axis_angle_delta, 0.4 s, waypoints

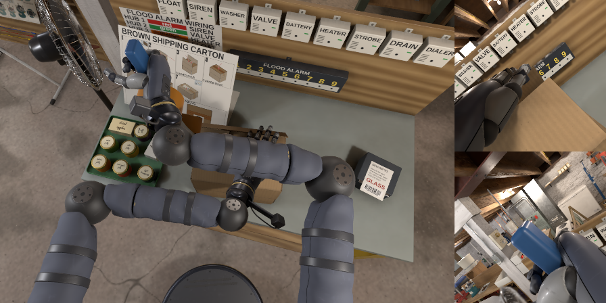R 646 89 533, 57 81 -13, 81 -55 19, 10, tips 15 8 124, 21 27 83, 6 39 65, -8 34 62, -18 27 81. L 505 -206 221, 39 -20 -90, -81 40 -44, 30, tips 55 -104 74, 27 -143 97, 5 -153 102, -18 -145 97, -40 -123 85. Base. Camera 243 -100 992, 37 -2 -93, -6 -100 -1

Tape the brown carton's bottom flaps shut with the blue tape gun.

right position: 0.2 5.5 -4.6; rotation: -0.97 0.25 0.01 3.4; gripper: 1.1; thumb: 0.0 0.0 0.0; index: 0.1 0.0 -0.1; middle: 0.0 0.3 -0.5; ring: 0.0 0.2 -0.5; little: 0.2 0.0 0.0
left position: -0.3 0.1 -3.0; rotation: -0.94 -0.13 0.31 0.1; gripper: 3.0; thumb: 0.0 0.0 0.0; middle: 0.0 -0.1 0.0; ring: 0.0 0.1 0.0; little: 0.0 0.0 0.0
base: 0.0 0.0 0.0
